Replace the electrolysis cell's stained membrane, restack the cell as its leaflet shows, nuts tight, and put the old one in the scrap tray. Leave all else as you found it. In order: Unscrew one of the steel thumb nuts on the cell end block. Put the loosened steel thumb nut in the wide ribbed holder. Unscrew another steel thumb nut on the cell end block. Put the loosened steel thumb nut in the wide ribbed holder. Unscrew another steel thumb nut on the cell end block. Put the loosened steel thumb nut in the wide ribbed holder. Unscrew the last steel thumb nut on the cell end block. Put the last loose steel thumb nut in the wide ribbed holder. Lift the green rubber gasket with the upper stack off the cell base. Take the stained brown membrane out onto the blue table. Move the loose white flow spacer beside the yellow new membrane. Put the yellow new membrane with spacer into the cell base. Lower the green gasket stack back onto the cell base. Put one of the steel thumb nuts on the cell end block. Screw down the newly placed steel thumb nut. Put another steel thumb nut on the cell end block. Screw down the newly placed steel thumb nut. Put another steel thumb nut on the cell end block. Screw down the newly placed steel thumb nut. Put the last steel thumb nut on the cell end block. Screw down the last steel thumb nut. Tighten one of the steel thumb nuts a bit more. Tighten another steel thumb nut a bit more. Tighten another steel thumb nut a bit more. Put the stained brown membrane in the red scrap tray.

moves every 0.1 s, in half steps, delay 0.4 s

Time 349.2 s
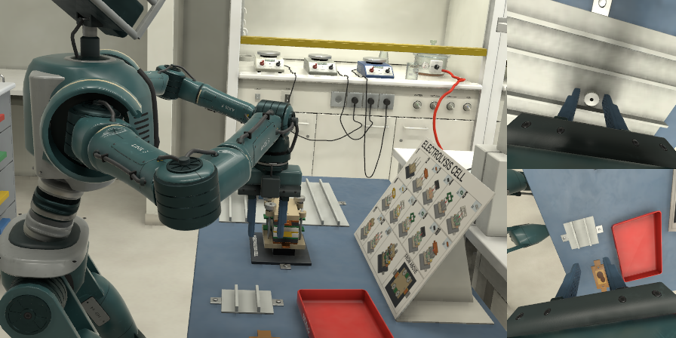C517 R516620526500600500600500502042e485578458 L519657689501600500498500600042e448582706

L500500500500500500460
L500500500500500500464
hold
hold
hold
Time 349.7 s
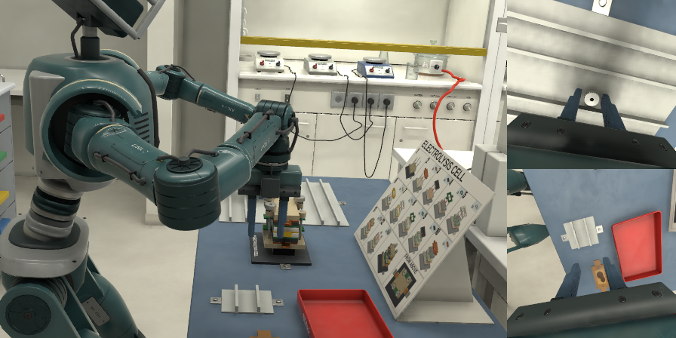C517 R516620526500600500600500502042e485578458 L519657689501600500499500600032e448582706

L500488500
L501464498
L503442483500492500500
L507430459500478500500
L512434432501462503500
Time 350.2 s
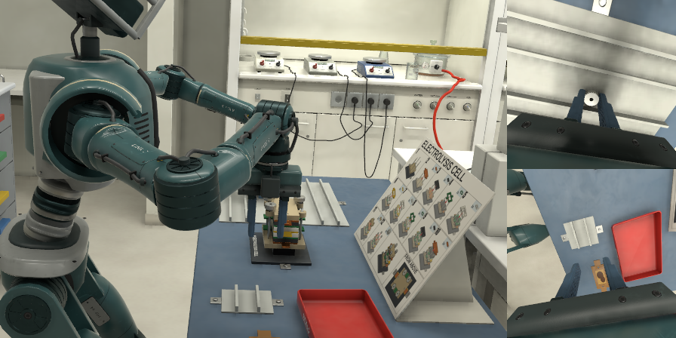C517 R516620526500600500600500502042e485578458 L519657689501600500499500600024e448582706

L518446412501450503500e541482483
L521456400500444500500e549480479
L518460396500442500500
L518460396500442500500
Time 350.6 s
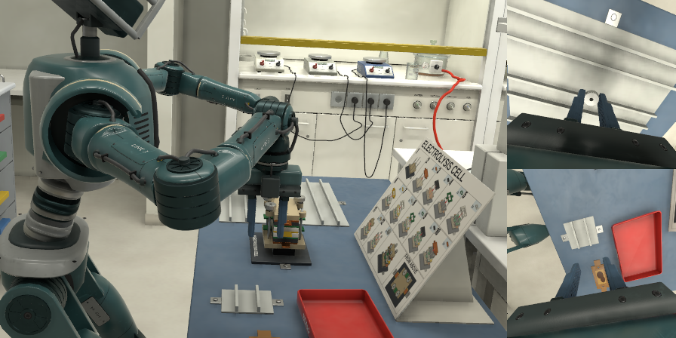C517 R516620526500600500600500502042e485578458 L520645684501600500488500599024e448579706

L518460396500442500500
L519460394500442500500
L518460396499442502500
L521462395499442502500
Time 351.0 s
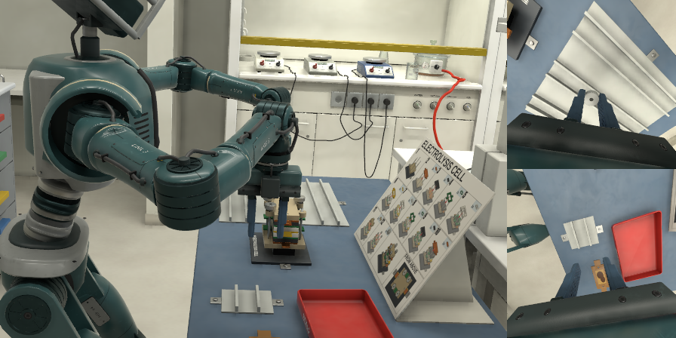C517 R516620526500600500600500502042e485578458 L524636663500600500450500587024e458575702

L523468396500442500500
L523478392500440500500
L524486390498440499500
L526492391498442499500
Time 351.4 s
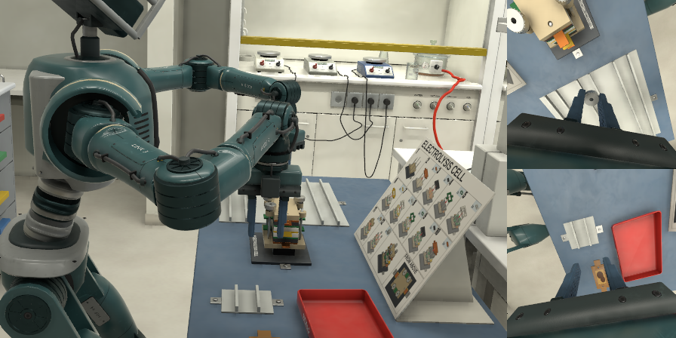C517 R516620526500600500600500502042e485578458 L528627641500600500420500559024e471573694

L528494392501442498500e553490413
L528496392501442498500e546486408
L528498392500442500500
L523506408498452499500
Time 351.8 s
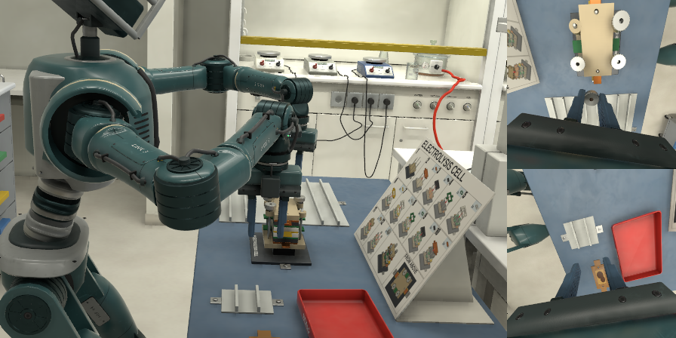C517 R516620526500600500600500502042e485578458 L533623619500600500402500521024e484571679

L516514437498466499500
L509520468500482500500
L503514488500492500500
hold
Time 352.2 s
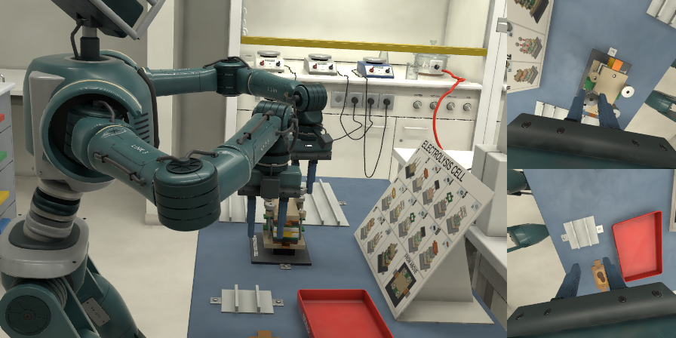C517 R516620526500600500600500502042e485578458 L538623596500600500402500480024e494569660

hold
hold
hold
hold
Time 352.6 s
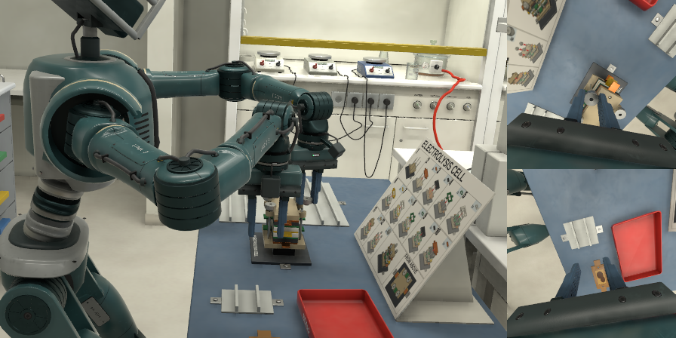C517 R516620526500600500600500502042e485578458 L540626590500600500405500468024e496570651

hold
L497502508500498500500
L493506515500496500500
L492512516
L494512513500498500500
L497512508
L499512502
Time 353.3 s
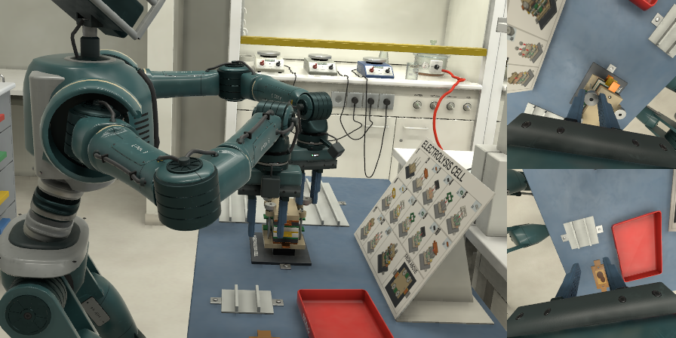C517 R516620526500600500600500502042e485578458 L540626590501600500405500468024e496570652

L500512500
L500510500501508498500
L500508500501546498500
L502502501500588500500
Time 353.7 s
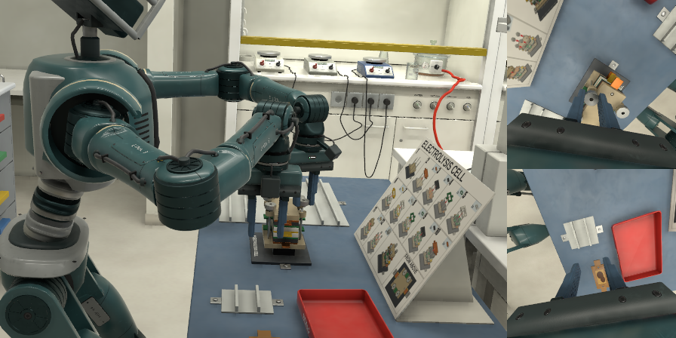C517 R516620526500600500600500502042e485578458 L539628593501600500406500466024e495571655

L502502501500612500500
L502502501500616500500
L502502501500616500500
L502502501500618500500
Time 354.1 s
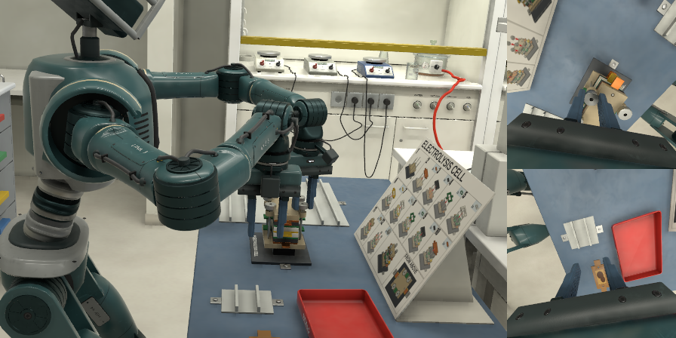C517 R516620526500600500600500502042e485578458 L538630593501600500402501479024e495572655

L502502501500618500500
L503502499500618500500
L503502499500618500500
L503502499500618500500
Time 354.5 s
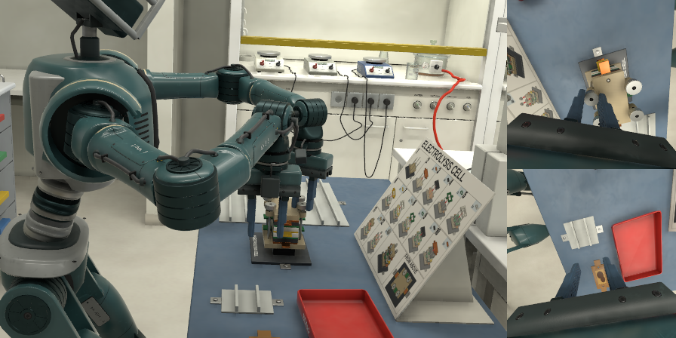C517 R516620526500600500600500502042e485578458 L538630593501600500417501556024e495573655

L503502499500616500500
L503502499500616500500
L503502499500618500500
L503502499500618500500
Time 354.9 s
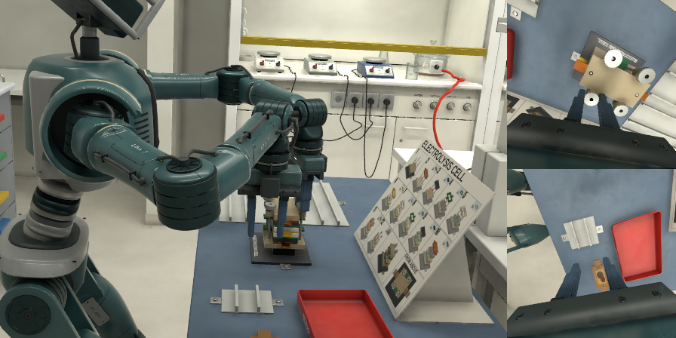C517 R516620526500600500600500502042e485578458 L538630593501600500487500599024e495573655

L503502499500618500500
L503502499500618500500
L503502499500618500500
L503502499499618502500
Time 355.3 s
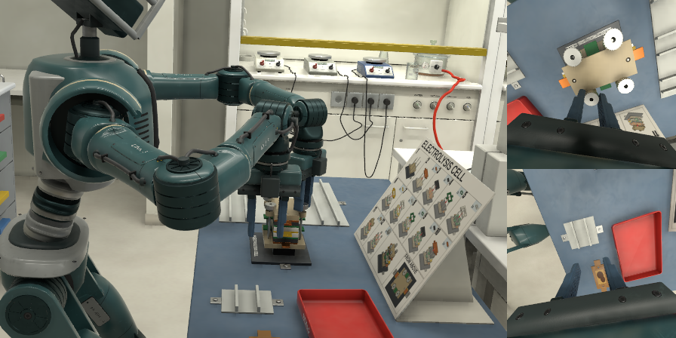C517 R516620526500600500600500502042e485578458 L538630593501600500565499576024e495574655

L501502498499618502500
L501502498500616500500
L501502498500616500500
L501502498500618500500
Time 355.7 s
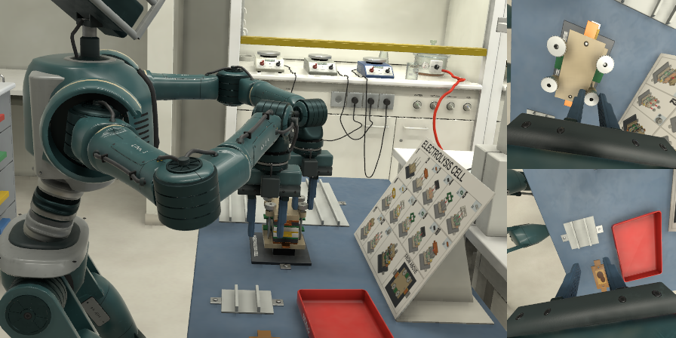C517 R516620526500600500600500502042e485578458 L538630593501600500600499502024e495574655

L501502498500618500500
L501502498500618500500
L501502498500618500500
L500502500500616500500
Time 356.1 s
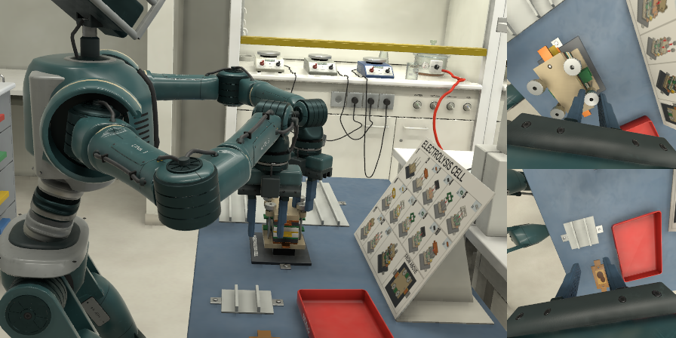C517 R516620526500600500600500502042e485578458 L538630593501600500569500427024e495574655

L500502500500616500500
L500502500500610500500
L502502501500572500500
hold
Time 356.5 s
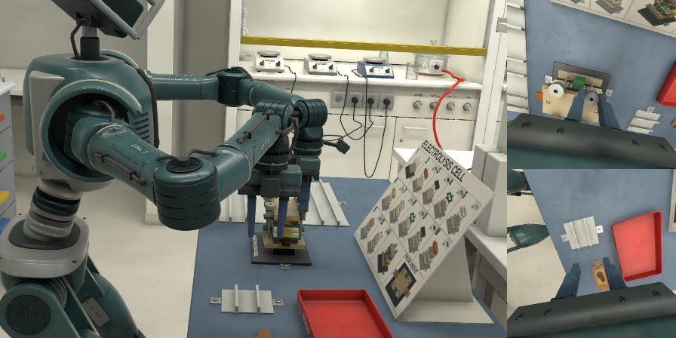C517 R516620526500600500600500502042e485578458 L538630593501600500491500400024e495574655

hold
hold
L502502501500500500515
L502502501500500500509
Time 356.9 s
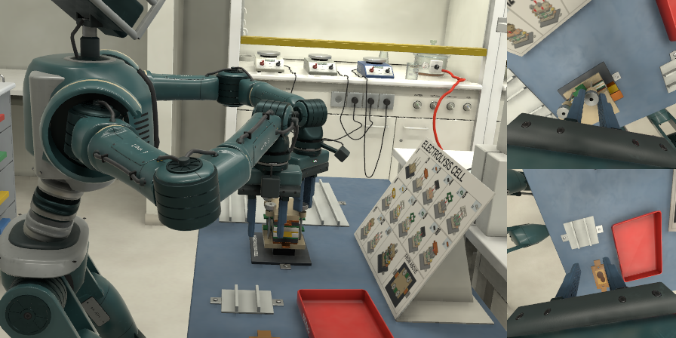C517 R516620526500600500600500502042e485578458 L538630593501600500428501431024e495575655

hold
hold
L498498499500474500500
L500498500500430500500
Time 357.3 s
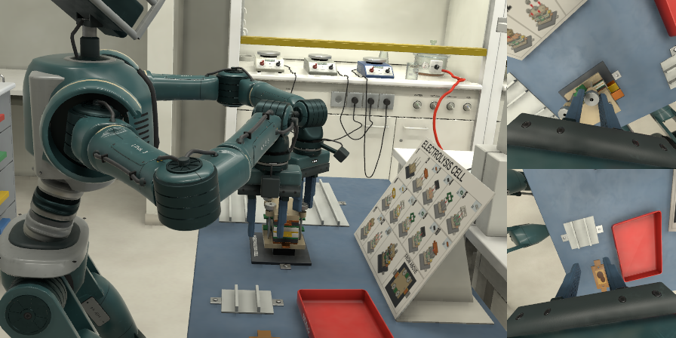C517 R516620526500600500600500502042e485578458 L538630593501600500427501432031e495575655

L500498500500396500500e503494499
L500498500500384500500
L500500500500384500500
L500502500500384500500
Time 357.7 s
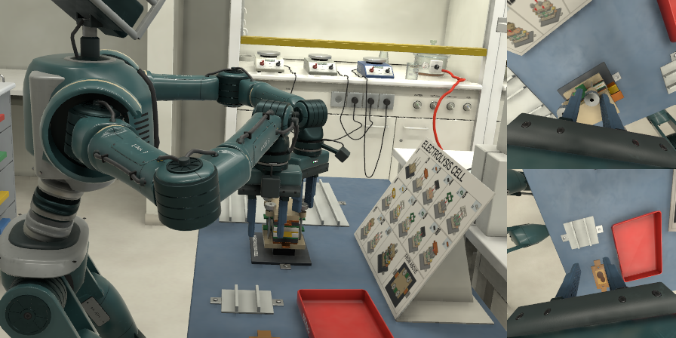C517 R516620526500600500600500502042e485578458 L538630593501600500436501423033e495575655

L500500500500382500500
L498500499500382500500
L500500500500384500500
L500500500500384500500
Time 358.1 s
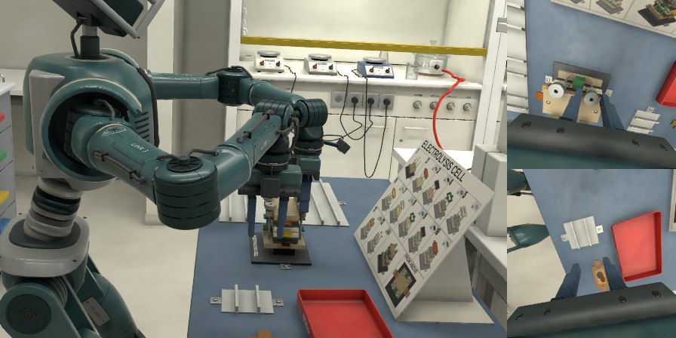C517 R516620526500600500600500502042e485577458 L539630593501600500512500401033e495574655

L500500500500382500500
L500500500500382500500
L500500500500384500500
L500500500500384500500
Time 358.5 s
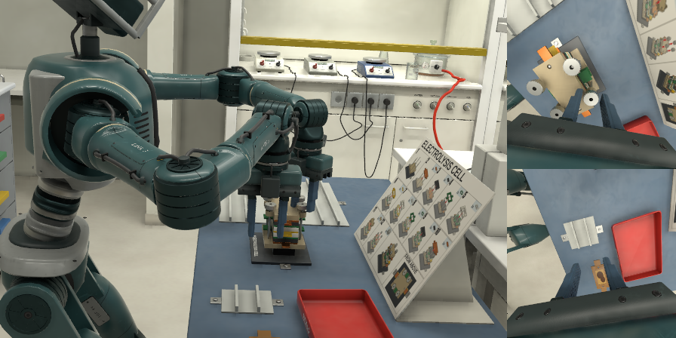C517 R516620526500600500600500502042e485577458 L538630593501600500582500443033e495574655

L500500500500384500500e501494503
L500500500500382500500
L500500500500382500500
L500500500500382500500
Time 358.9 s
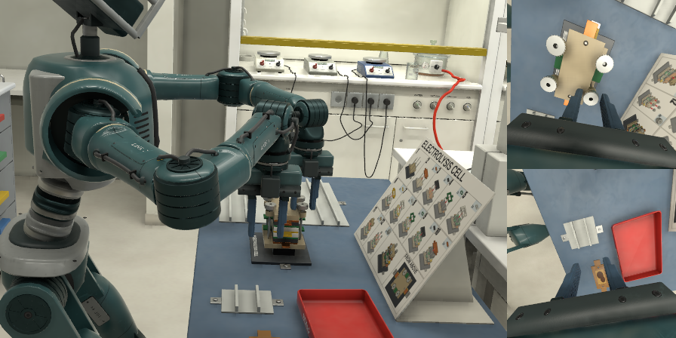C517 R516620526500600500600500502042e485577458 L538630593500600500597500523033e495574655

L500500500500384500500
L500500500502384501500
L500500500502382501500
L500500500500382500500
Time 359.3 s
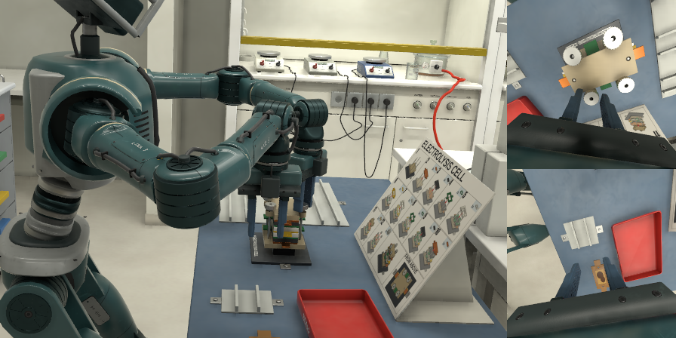C517 R516620526500600500600500502042e485577458 L538630593500600499547500588033e495573655

L500500500501384498500
L500500500500384500500
L500500500500384500500
L500500500500382500500
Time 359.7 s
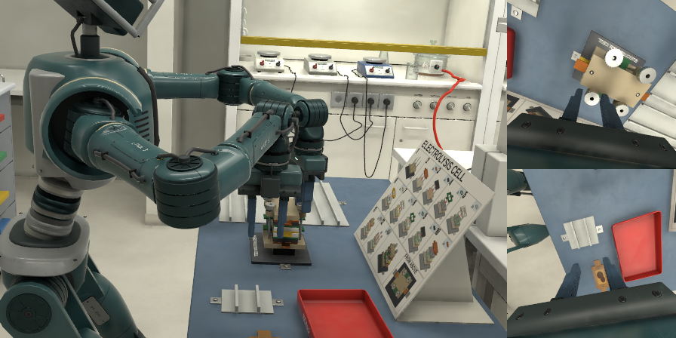C517 R516620526500600500600500502042e485577458 L538630593501600500466501594033e495573655

L500500500502382501500e499492497
L500500500500382500500
L500500500500408500500
L500500500500454500500
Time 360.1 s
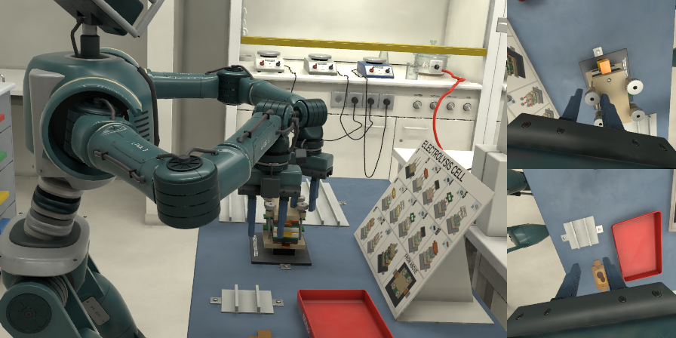C517 R516620526500600500600500502042e485577458 L538630593501600500408502538033e495573656

hold
L500500500500498500500
hold
hold
